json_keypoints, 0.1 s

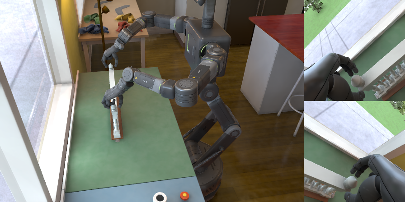R 535 -216 1029, 0 0 -100, 99 -13 0, 43, tips 15 18 124, 24 76 125, 6 75 125, -10 40 66, -21 39 60. L 535 224 1027, 0 0 -100, -99 14 0, 43, tips 16 -18 124, 23 -75 125, 6 -76 125, -10 -40 66, -21 -39 60. Base. Camera 513 1375 1893, -12 -80 -59, -99 15 0
{"right": {"points": [535.4, -216.3, 1148.5, 503.9, -212.1, 1028.6, 566.6, -220.5, 1028.5], "thumb": [14.7, 17.5, 123.9], "index": [23.9, 76.2, 124.9], "middle": [6.4, 75.4, 125.1], "ring": [-9.9, 40.0, 65.6], "little": [-21.2, 39.0, 59.9]}, "left": {"points": [535.4, 223.7, 1146.8, 503.9, 228.4, 1027.0, 566.1, 219.7, 1026.7], "thumb": [15.6, -17.7, 124.2], "index": [23.5, -75.3, 124.9], "middle": [6.1, -75.9, 125.0], "ring": [-9.8, -40.2, 66.0], "little": [-21.1, -38.9, 59.7]}, "base": [0.0, 0.0, 0.000]}

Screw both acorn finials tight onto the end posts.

{"right": {"points": [534.4, -216.6, 1170.3, 502.8, -212.5, 1050.4, 565.7, -221.0, 1050.3], "thumb": [14.3, 17.4, 123.9], "index": [23.9, 76.0, 124.9], "ring": [-10.0, 40.4, 65.6], "little": [-20.8, 38.7, 60.0]}, "left": {"points": [533.9, 224.1, 1168.6, 502.0, 228.5, 1048.8, 564.7, 220.3, 1048.5], "thumb": [16.2, -17.2, 124.4], "index": [23.4, -75.3, 124.9], "middle": [6.2, -76.4, 125.0], "ring": [-9.8, -40.3, 65.5], "little": [-20.8, -38.9, 59.7]}}
